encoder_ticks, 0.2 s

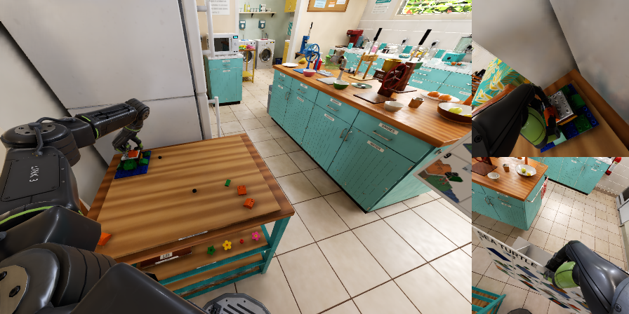R joints 134 52 -87 46 -104 112 -128, 473 -507 1290, 7 41 -91, 54 -78 -32, 0, tips 15 41 125, 19 53 126, 4 54 126, -13 52 122, -27 52 109. L joints 99 68 -113 57 70 -95 121, 410 669 915, 7 0 -100, 65 -76 4, 11, tips 18 -29 104, 19 -66 105, 7 -45 63, -10 -43 56, -22 -42 51. Torso joints 385. Base. Head 24 41. Camera 94 27 1362, 69 30 -66, 40 -92 0
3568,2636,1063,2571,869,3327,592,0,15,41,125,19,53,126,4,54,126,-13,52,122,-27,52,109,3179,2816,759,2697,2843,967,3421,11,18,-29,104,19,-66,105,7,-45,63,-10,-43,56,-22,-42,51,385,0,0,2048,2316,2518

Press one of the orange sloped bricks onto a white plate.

3568,2629,1062,2564,868,3328,592,0,19,61,117,19,39,120,4,51,125,-13,50,121,-27,52,109,3153,2806,755,2678,2860,989,3415,0,18,-42,100,21,-50,100,7,-45,63,-10,-43,56,-22,-41,51,384,0,0,2048,2315,2518
